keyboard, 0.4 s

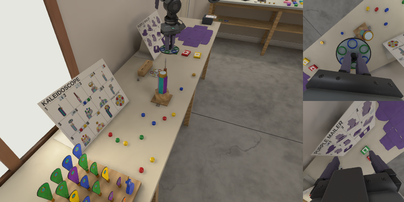R 80 407 1535, -11 98 15, 84 1 55, 94. L 97 458 958, 0 100 0, -93 0 -38, 19. Base. Camera 778, 0 67 74, 100 1 0

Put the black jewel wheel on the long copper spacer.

L> a18 f20 s36 x19
